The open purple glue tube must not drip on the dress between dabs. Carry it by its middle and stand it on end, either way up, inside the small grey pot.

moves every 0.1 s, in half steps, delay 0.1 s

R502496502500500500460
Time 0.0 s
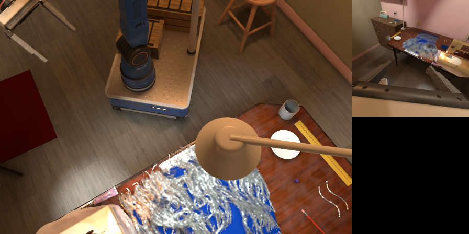C567 R409704399571556457445505416128

R506500497500498500460
R511506491502496498460
R521520470499498494500
R535534445497502490500
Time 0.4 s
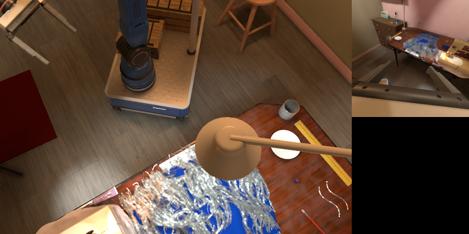C567 R410705397572555458447506416114

R540542430493512491460
R536540428487526491460
R530532437483536493478
R523526446484540495500
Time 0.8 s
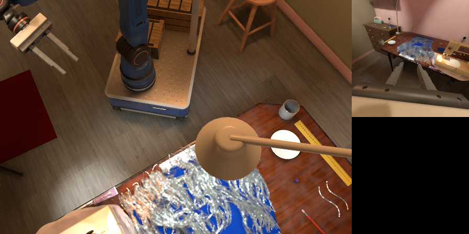C567 R417714383571547447438505422038

R520522450486540495500
R518522450485540493500
R518524450487540493500
R518526450487540493500
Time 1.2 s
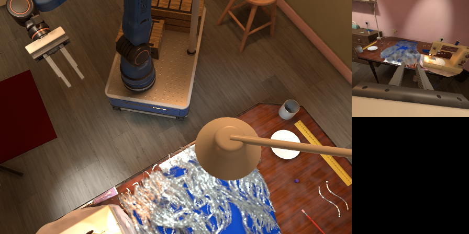C567 R421720372555537426420501441038

R519528446489540491500
R521530446491540489500
R523534444493538487500
R523536442495538484500
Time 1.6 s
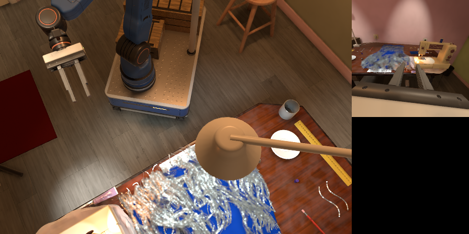C567 R425727360536528411407504464038

R523540440499540484500
R525540442503540484500
R527542441505538486500
R527544441509538487500
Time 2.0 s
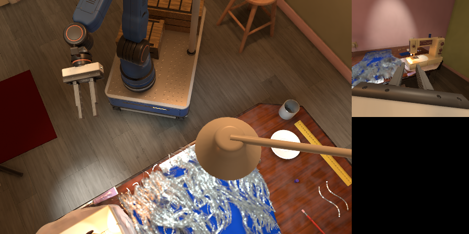C567 R429735347514525404402515490038

R525544444511538487500
R525542446511538489500
R523542448513536491500
R524542452515536493500
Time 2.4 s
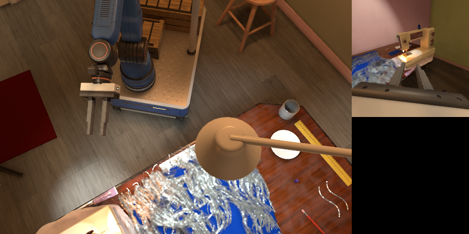C567 R434745335490532406404523518038

R522542456518536494500
R520538458518536496500
R516534460516536499500
R515534463516536499500
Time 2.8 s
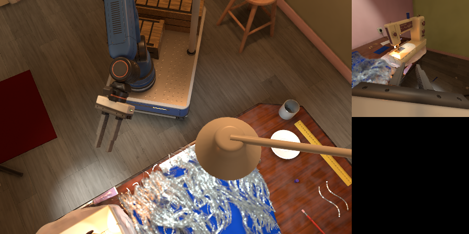C567 R438755324466545417415523548038

R515534467516536501500
R513534467516538501500
R513536465516538503500
R515540461518536502500
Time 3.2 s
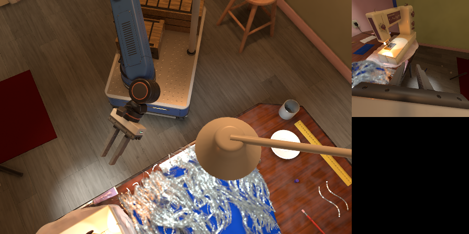C567 R440762318448553433429517568038

R514550453518534504500
R513560443516530505500
R508568437514522505500
R501562442510512503500
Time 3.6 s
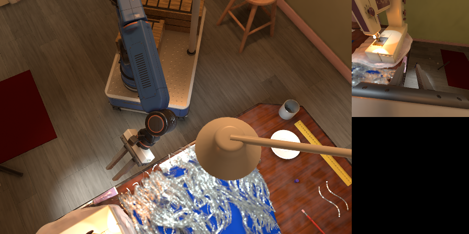C567 R443773307434559453446506584038

R494552454506506501500
R489536469504502502500
R490522481502502502500
R493508491
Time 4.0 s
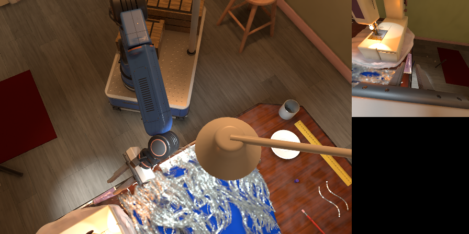C567 R441784298431560460450500587038

R498502498500500500500
hold
hold
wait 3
R500492502
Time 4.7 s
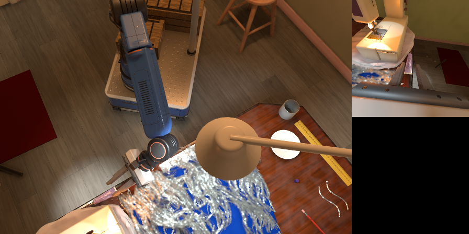C567 R441785297431560460450500587038

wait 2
R500496502
hold
R498496502
R494500497
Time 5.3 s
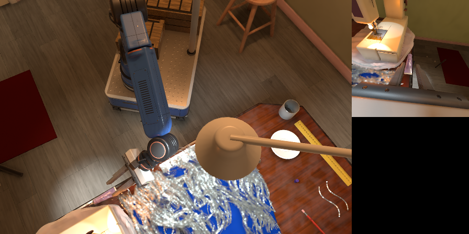C567 R441785297431560460450500587038

R487504491500498500500
R478510484500496500500
R472514480500496500500
R468518481
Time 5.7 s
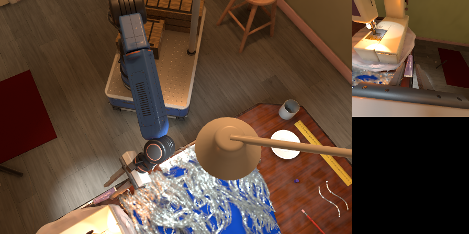C567 R438787294431560459449500586038

R472518482500498500500
R479516488
R485512491
R492504497
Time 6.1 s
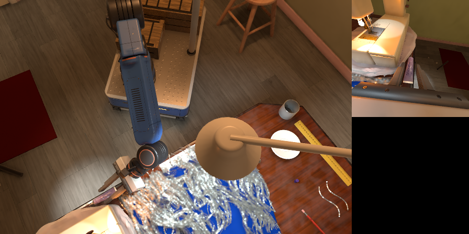C567 R432791291432560459448500585038

R496500500
hold
hold
R500496500
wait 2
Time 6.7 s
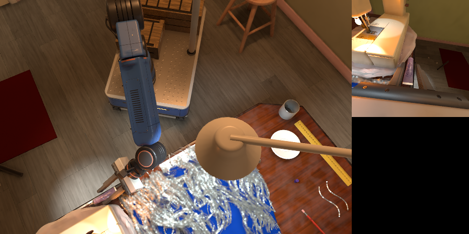C567 R431792290432560458448500585038

hold
R500496502500500500497
hold
hold
R500494502500500500497
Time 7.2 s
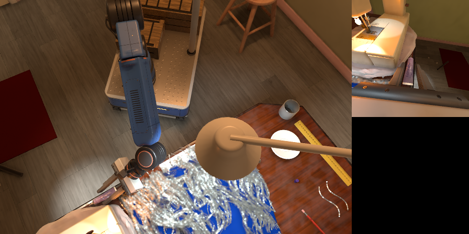C567 R431792290432560459448500585036

hold
R500496502500500500497
hold
R500496502500500500497
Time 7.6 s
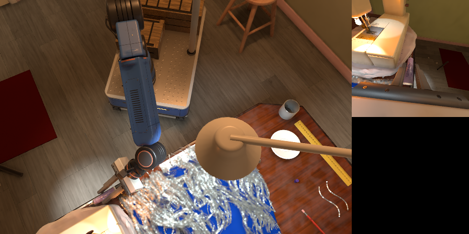C567 R431792290432560459448500585030

hold
R502496500500500500497
hold
R500496502
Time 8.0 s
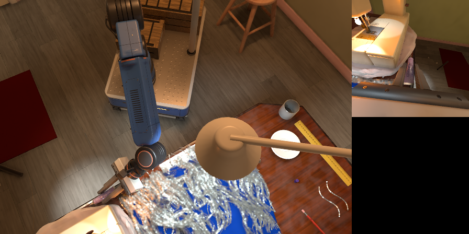C567 R431792290432560459448500585027

R500496502498500500496
R500496502498500500508
hold
hold
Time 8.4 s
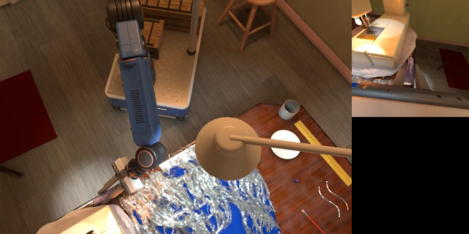C567 R431792290432560458448500585026

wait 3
R500492502
R502484504
R509466505
R515444511
R524420520502500502500
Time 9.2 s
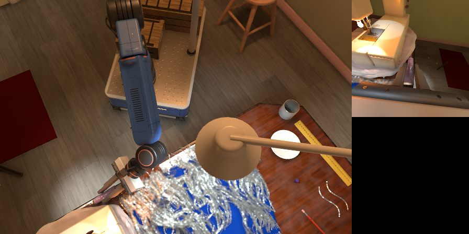C567 R432789291432560458448500585026

R535404533502496502500
R554410561506488503500
R568428588513480509500
R574448608521470514500
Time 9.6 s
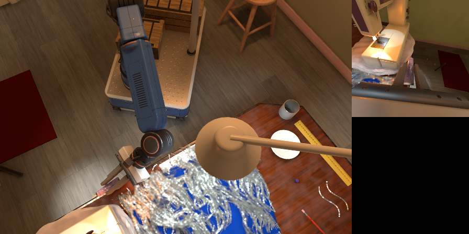C567 R440772298433560457445497583027

R573462616528460518500
R566470610530452519500
R561476601532450523500
R560478589532448525500
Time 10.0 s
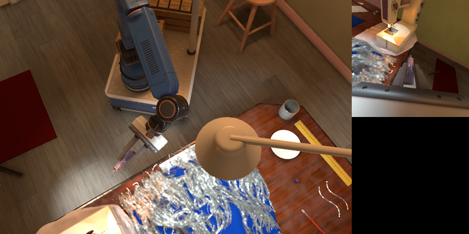C567 R454764320438560450426477563027

R560480581533446527500
R559480573531446527500
R560482569529446528500
R562482565527446530500
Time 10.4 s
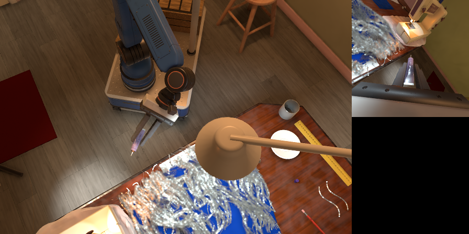C567 R467760337446560441417450525027

R566482560527446532500
R567482554525446532500
R569484550525446532500
R571484548521446534500
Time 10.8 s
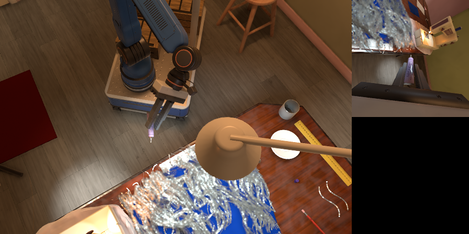C567 R480757349456561434429432484027

R574484543521446534500
R576484541519446534500
R578484539517446535500
R580486537515446535500
